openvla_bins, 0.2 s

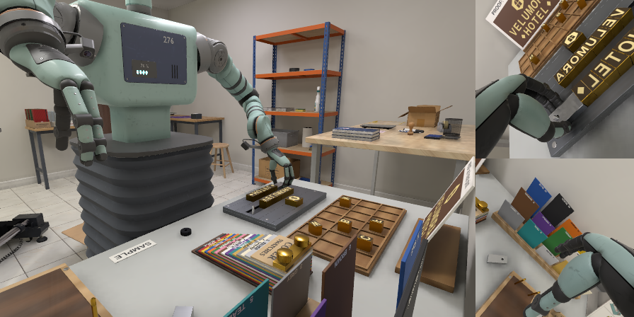R -181 -13 303, 1 98 22, 76 14 -63, 81, tips 13 -10 103, 18 89 104, 3 90 105. L 139 82 880, 1 97 22, -76 -14 64, 21, tips 13 -22 104, 20 -56 105, 5 -56 105. Base. Camera 303, 0 -98 -22

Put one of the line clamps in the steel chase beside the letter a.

128 128 128 128 128 128 255 128 128 128 128 128 128 128 128 128 128 128 128 128 128 128 71 127 133 129 128 126 128 128 125 129 128 128 128
